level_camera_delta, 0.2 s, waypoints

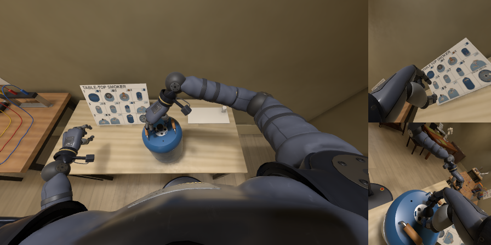R -109 491 259, 0 100 0, -86 0 -52, 37, tips 15 21 125, 24 72 126, 6 73 125, -10 40 64, -22 40 57. L -471 563 265, -10 82 57, 14 58 -80, 17, tips 16 -25 124, 15 -69 125, 7 -44 74, -10 -40 65, -21 -40 59. Base. Head -10 60. Camera 823, 0 87 50, 100 0 0

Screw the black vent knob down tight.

R499501500500448500499i500500500m500500501r500500501l501500502 L500500500500500500499t500501500i500500500m500500500r500500500l500500500 B500500500 E501499
